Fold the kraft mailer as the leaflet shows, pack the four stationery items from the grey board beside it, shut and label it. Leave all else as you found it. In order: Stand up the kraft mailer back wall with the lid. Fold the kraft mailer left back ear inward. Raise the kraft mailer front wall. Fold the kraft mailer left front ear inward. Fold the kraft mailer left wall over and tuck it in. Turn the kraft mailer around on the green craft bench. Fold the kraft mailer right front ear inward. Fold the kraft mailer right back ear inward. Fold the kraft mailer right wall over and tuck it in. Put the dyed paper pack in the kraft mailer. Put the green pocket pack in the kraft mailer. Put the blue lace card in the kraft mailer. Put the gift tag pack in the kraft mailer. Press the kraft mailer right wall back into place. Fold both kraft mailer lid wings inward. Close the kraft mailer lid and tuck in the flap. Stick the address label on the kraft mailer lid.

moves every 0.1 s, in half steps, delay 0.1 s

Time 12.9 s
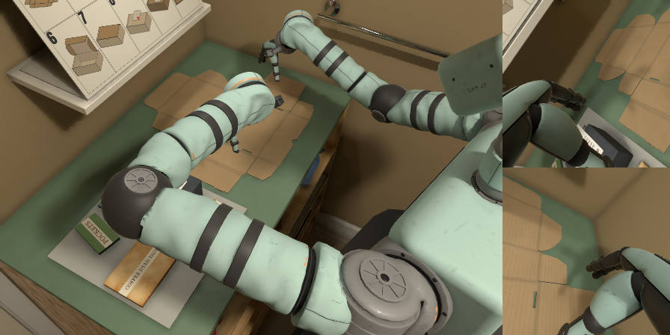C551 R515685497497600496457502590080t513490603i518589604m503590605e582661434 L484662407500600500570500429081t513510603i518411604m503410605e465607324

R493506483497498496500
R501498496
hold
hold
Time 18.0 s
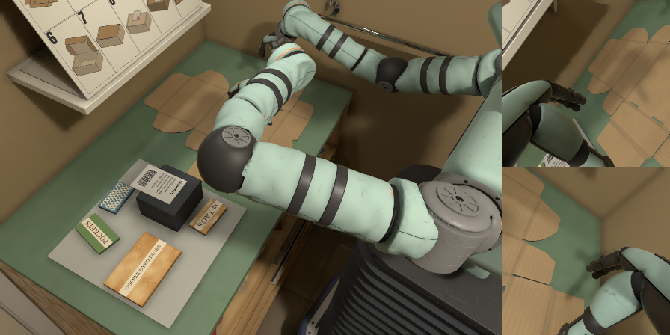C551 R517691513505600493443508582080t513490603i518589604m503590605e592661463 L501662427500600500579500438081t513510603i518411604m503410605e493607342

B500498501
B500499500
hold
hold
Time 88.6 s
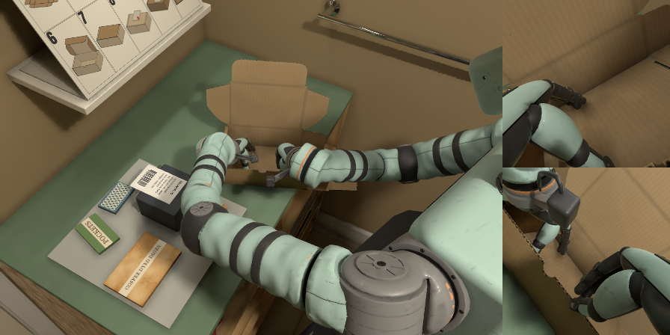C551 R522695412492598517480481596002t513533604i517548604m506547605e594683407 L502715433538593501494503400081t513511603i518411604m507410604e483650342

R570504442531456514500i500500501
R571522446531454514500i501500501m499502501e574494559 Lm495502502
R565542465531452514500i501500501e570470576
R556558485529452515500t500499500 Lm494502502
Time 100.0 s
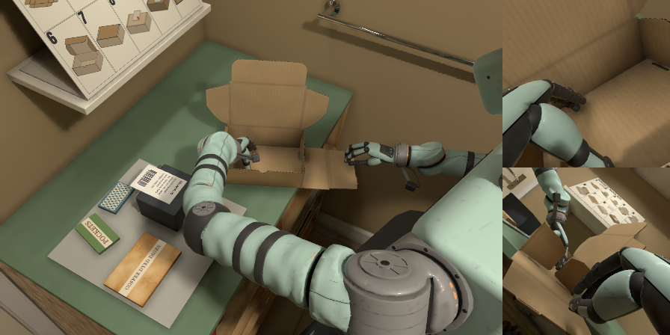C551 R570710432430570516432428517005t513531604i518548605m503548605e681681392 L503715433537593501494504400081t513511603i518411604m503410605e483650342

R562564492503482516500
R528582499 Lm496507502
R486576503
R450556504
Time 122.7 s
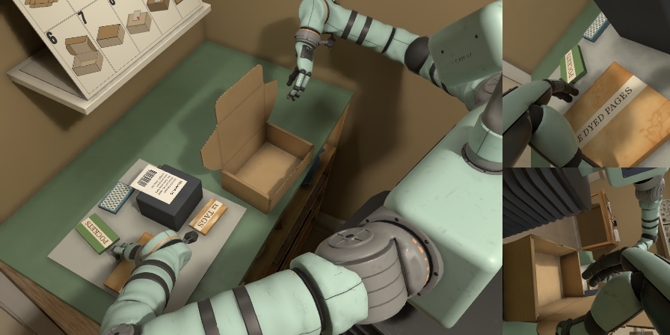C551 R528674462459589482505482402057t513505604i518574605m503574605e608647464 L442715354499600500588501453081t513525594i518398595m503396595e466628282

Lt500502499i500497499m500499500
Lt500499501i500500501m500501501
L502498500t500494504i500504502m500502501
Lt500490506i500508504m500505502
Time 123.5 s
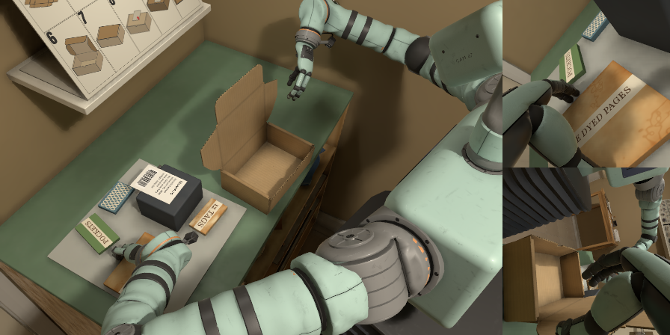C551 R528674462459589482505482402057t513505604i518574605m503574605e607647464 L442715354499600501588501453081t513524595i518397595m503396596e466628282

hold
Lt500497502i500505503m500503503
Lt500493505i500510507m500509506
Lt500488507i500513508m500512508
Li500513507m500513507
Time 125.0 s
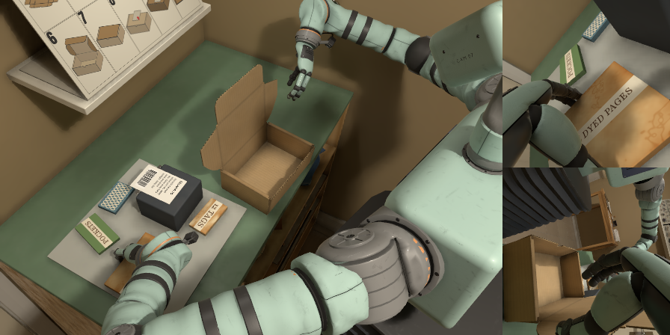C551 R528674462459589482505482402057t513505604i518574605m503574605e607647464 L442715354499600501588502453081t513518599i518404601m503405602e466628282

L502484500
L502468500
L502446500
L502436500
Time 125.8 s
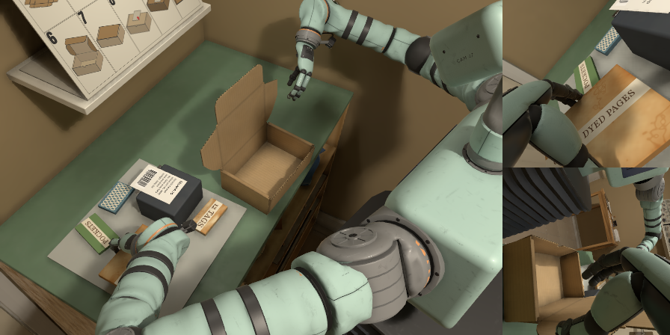C551 R528674462459589482504482402057t513505604i518574605m503574605e608647464 L442704354499600501588501453081t513518599i518405601m503405602e467621279

L507488503
L523452506
L543424512
Re496502499 L567434520500504500500t500490503i499510503e500472502
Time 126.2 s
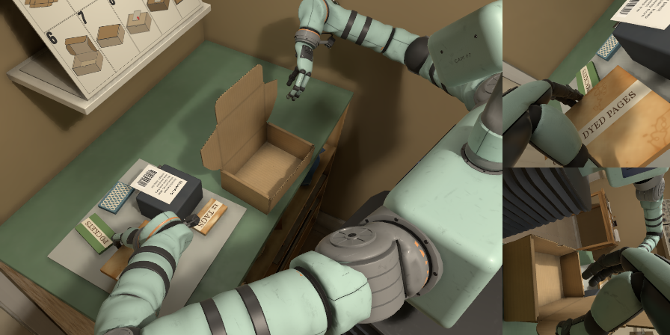C551 R528674462459589482505482402057t513505604i518574605m503574605e608647464 L445698355499600501588501453081t512519599i518405602m503405602e468619278

L583458529500508500500e491490518
L586476543500508500500
L582488556500508500500
L578494565
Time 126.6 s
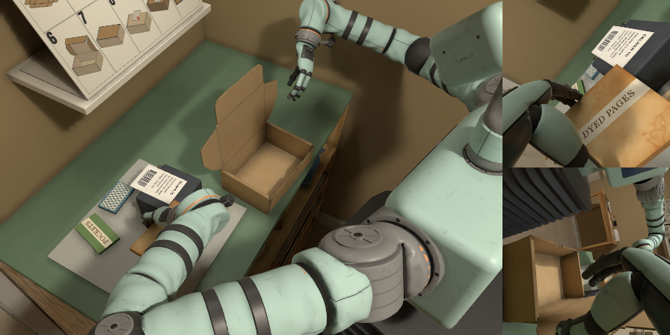C551 R528674462459589482505482402057t513505604i518574605m503574605e607648464 L462690363498600501586502449081t513518599i518405601m503405602e466617281

L575496571500504498500
L575496573500506498500e481536603
L575496571e489530610
L575496571500504500500e497528613
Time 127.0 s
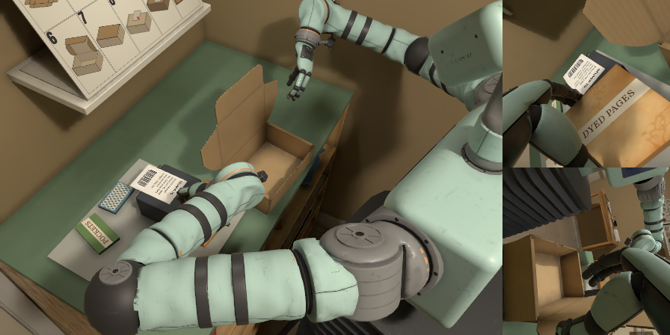C551 R528674462459589482505482402057t513505604i518574605m503574605e607648464 L479690378499600501584501446081t513518599i518405601m503405602e461625301

L573496572500504500500e507526613
L573496572502504500500e517520611
L571498572502504500500
L566498577
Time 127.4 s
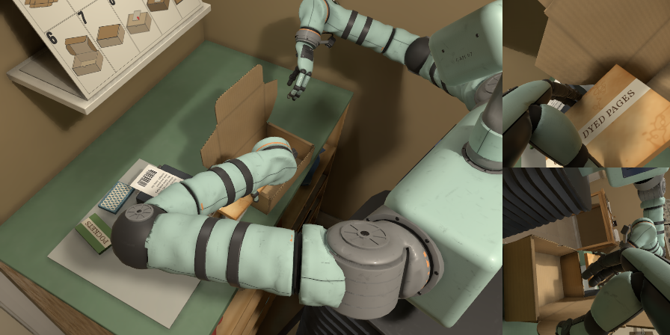C551 R528674462459589482505482402057t513505604i518574605m503574605e607648464 L492690392499600501583501444081t513518599i518405601m503405602e462630325

L559500582500502500500
L553502586
L551506584502502500500
L545522577
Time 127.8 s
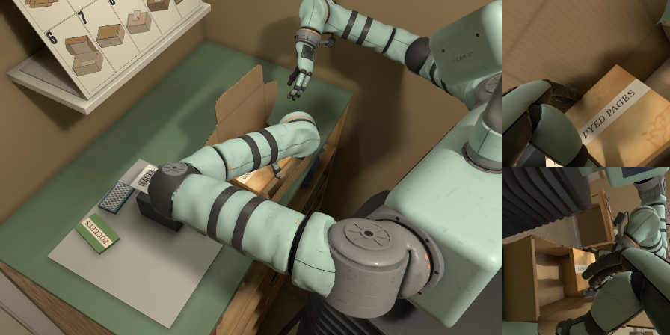C551 R528674462459589482505482402057t513505604i518574605m503574605e608648464 L507691413499600500582501443081t513518599i518405601m503405602e471633348

L537542564
L521560537
L506570511
L500568500
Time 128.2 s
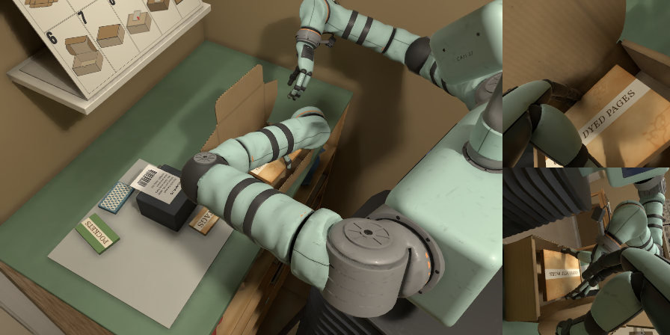C551 R528674462459589482505482402057t513505604i518574605m503574605e608648464 L514700425499600500582501442081t513518599i518405601m503405602e481641359

L499560496
L497546496
L497532496
L499516496
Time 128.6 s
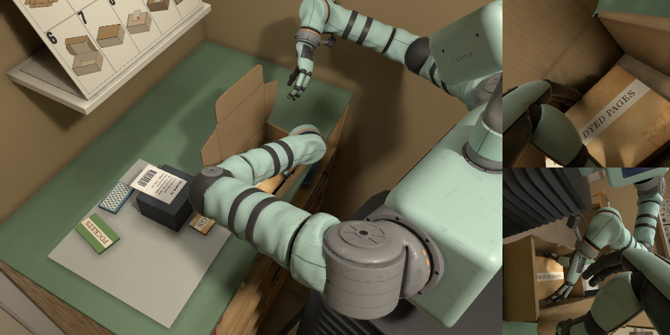C551 R528674462459589482505482402057t513505604i518574605m503574605e608648464 L514714426499600501582501442081t513518599i518405601m503405602e485649359

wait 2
Lt499491503m501505501
Lt498495502i500505502m500502500
Lt500501500i500499500m499500500
Lt500501499i500499499m500499499
Lt499501499i500499499m500498499
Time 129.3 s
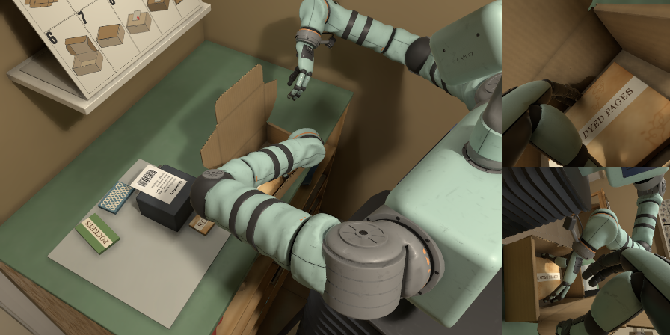C551 R528674462459589482505482402057t513505604i518574605m503574605e607648464 L514716425499600501582502442081t512519599i518404601m503404602e485651358

Lt502502498i500498498m500498498
Lt500503498i500497498m500497498
Lt499505497i500495496m500496497
Lt499502499m500496498
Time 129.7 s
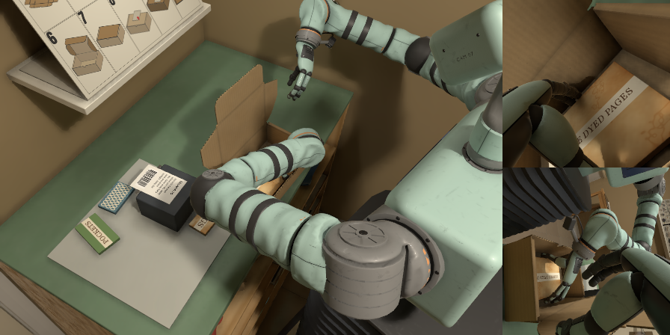C551 R528674462459589482505482402057t513505604i518574605m503574605e607648464 L514716425499600501582501442081t514522597i518401599m503402600e485651358

Li500498499
hold
Li500501500
Li500501500
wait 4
L499498496
L499496496
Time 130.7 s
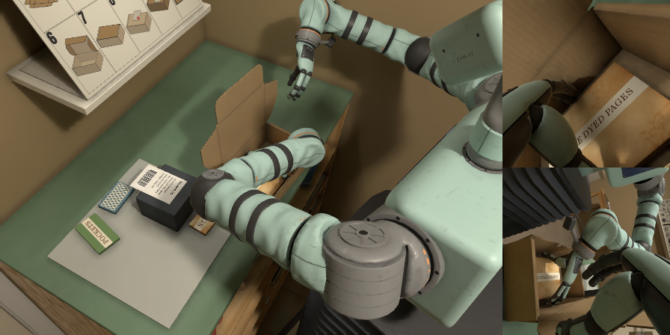C551 R528674462459589482505482402057t513505604i518574605m503574605e608648464 L514716425499600501582501442081t512523596i518398596m503398598e485651358

L499496496
hold
hold
L499464496m500500499e493478503
L499430494e483458505
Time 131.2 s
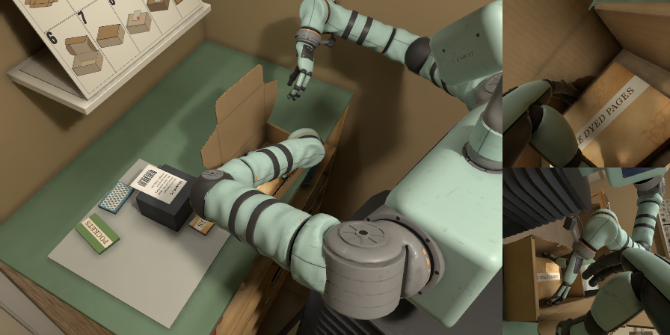C551 R528674462459589482505482402057t513505604i518574605m503574605e608648464 L514716425499600501582501442081t512523596i518398596m503398598e485651358

L496410491e478448502
L493402485
L481420463
L466448437498502500500
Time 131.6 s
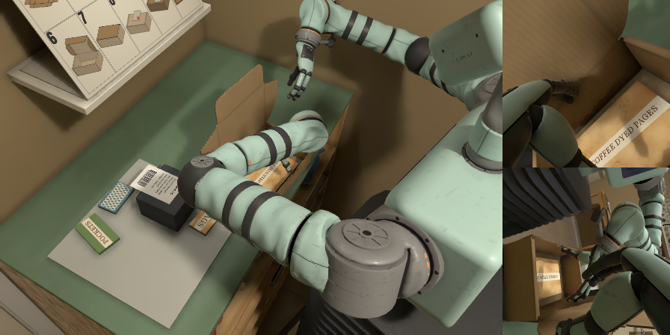C551 R528674462459589482505482402057t513505604i518574605m503574605e608648464 L513698424499600501581502442081t513523596i518398596m503398597e480640358

L456468419500504500500
L450480408500506500500
L445488407498506500500
L442490409498504500500
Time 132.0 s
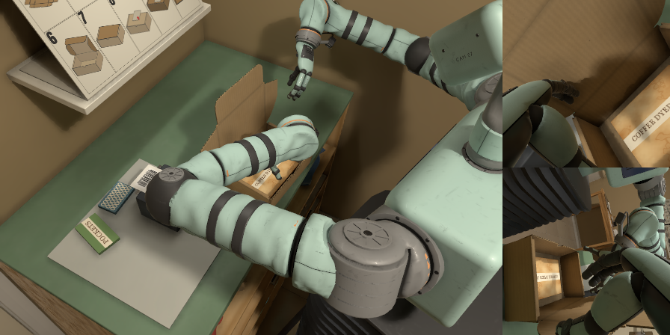C551 R528674462459589482505482402057t513505604i518574605m503574605e608648464 L504690408499600502580502440081t513523596i518398596m503398597e469634343

L437494414498502500500
L429498418498502500500
L426498421498504500500
L426498423
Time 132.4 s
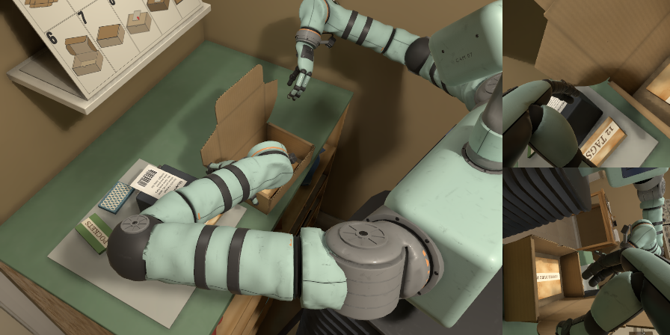C551 R528674462459589482505482402057t513505604i518574605m503574605e608648464 L490690389499600502578502437081t513523596i518398596m503398597e461630318

L428498422500502500500e509458386
L428496422500502500500
L428496422
L427498426498502500500
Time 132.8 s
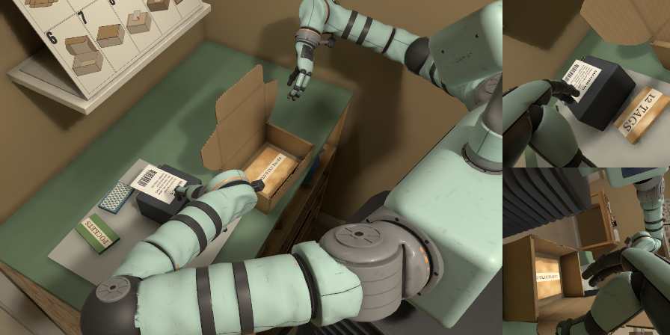C551 R528674462459589482505482402057t513505604i518574605m503574605e607648464 L473690373499600502576502436081t513523596i518398596m503398597e463622292

L421500450500504500500
L414500478
L407500506500502502500
L403500525
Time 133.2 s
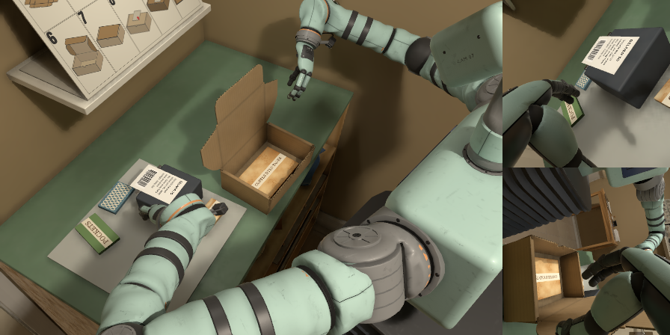C551 R528674462459589482504482402057t513505604i518574605m503574605e607648464 L458690362499600501575501434081t513523596i518398596m503398597e468615278

L402502533500502500500
L403504535500502500500
L404510533e480516555
L406518532e479524563
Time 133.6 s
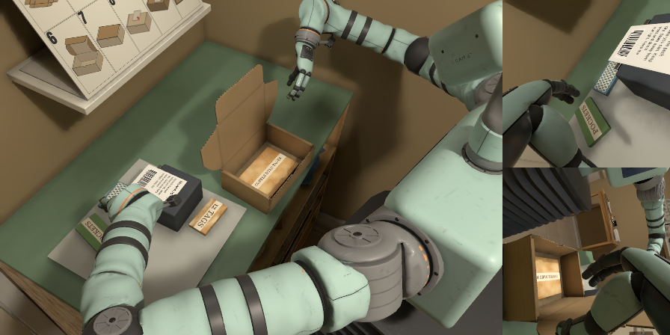C551 R528674462459589482504482402057t513505604i518574605m503574605e607648464 L433691368500600501574501433081t513523596i518398596m503398597e465618285

L410530531
L420538530500500502500
L452524517
L487508507
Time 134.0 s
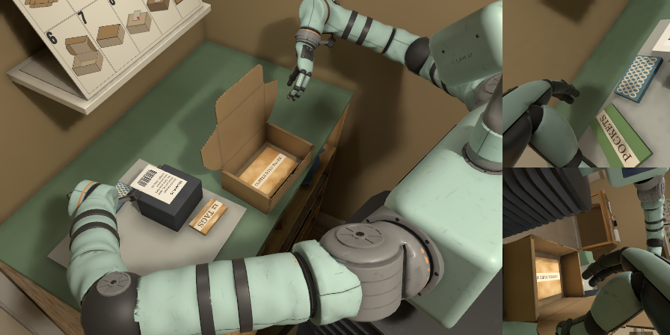C551 R528674462459589482504482402057t513505604i518574605m503574605e607648464 L413698375500600501574501432081t513523596i518398596m503398597e461624298

hold
hold
hold
hold
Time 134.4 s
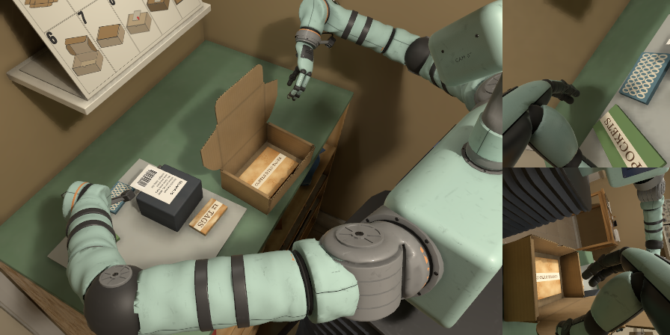C551 R528674462459589482505482402057t513505604i518574605m503574605e608648464 L411699375499600501574501432081t513523596i518398596m503398597e461625299

L502498502
L505498503
hold
hold
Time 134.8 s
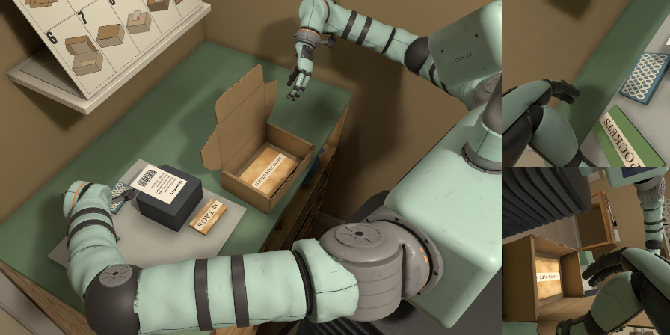C551 R528674462459589482505482402057t513505604i518574605m503574605e607648464 L411699376499600501574501432081t513523596i518398596m503398597e461626300

hold
L502538500
L500578500
L500574500
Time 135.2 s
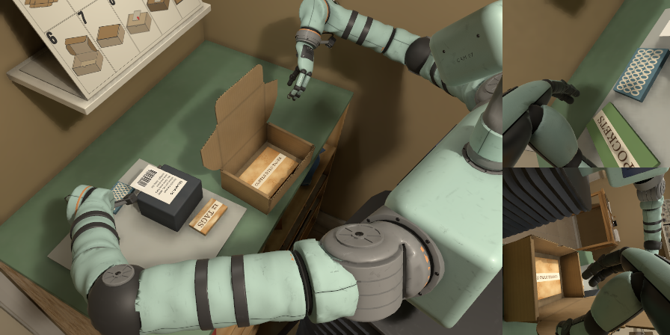C551 R528674462459589482504482402057t513505604i518574605m503574605e608648464 L411705376499600501574501432081t513523596i518398596m503398597e461628301

L502550498
L502524498
hold
L504496499
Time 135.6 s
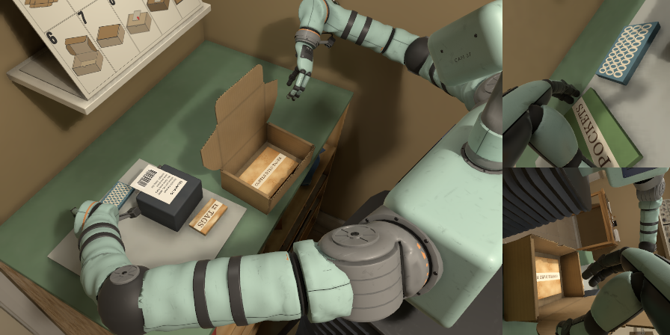C551 R528674462459589482505482402057t513505604i518574605m503574605e608648464 L411716376499600501574501432081t513523596i518398596m503398597e462635304

hold
Lt500498502i500502502m500502502
Lt500492505i500508505m500507505
Lt500488506i500513507m500511507
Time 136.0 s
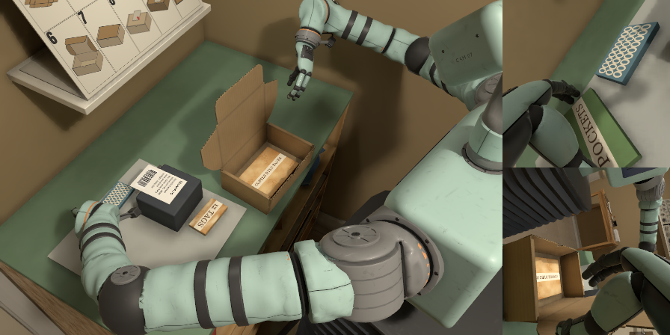C551 R528674462459589482504482402057t513505604i518574605m503574605e608648464 L411716376499600501574501432081t512522597i518399597m503399598e462635304

Lt500489505i500513507m500512506
Lt500497501i500502501m500512503
Lt501502498i500502500m500501499
Lt500496500i500506501m500500499
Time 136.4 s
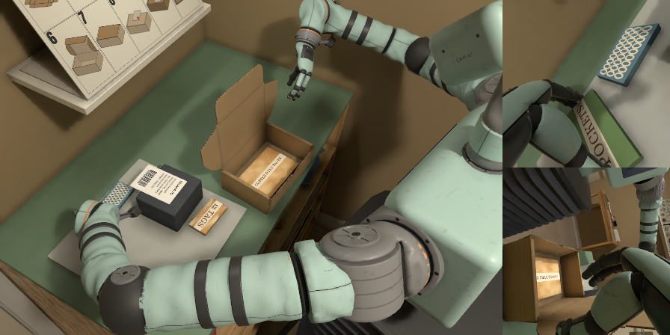C551 R528674462459589482505482402057t513505604i518574605m503574605e608648464 L411715376499600501574502432081t513518600i518406602m503408604e462635304

Lt500489504i500508502m500500499
Li500507502m500503501
Li500507502
Lt500489503i500506501
Li500506501
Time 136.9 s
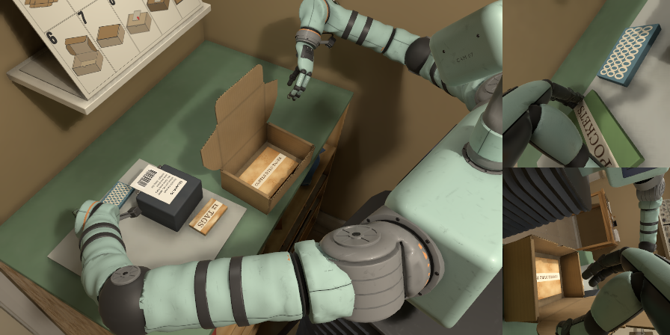C551 R528674462459589482505482402057t513505604i518574605m503574605e607648464 L411715376499600502574502433081t513517600i518407603m503408603e462635304

Li500506501
hold
L502488500
L502472500
L502450500
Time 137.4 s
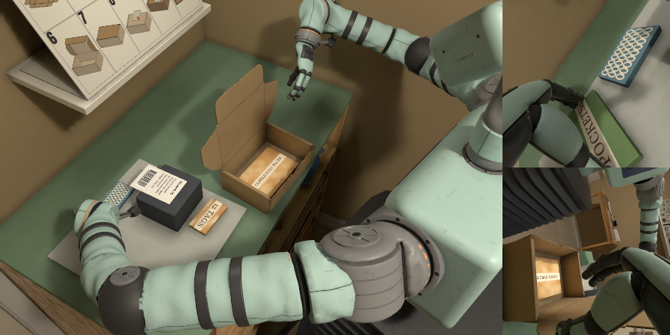C551 R528674462459589482505482402057t513505604i518574605m503574605e607648464 L411713376499600501574502433081t513514601i518408603m503407603e462635304

L504438497t500492502i500509502m500508502e496460491
L504454497t500493502
L504480499t500507499i500497499m500498501
Lt500504500i500495498m500501500
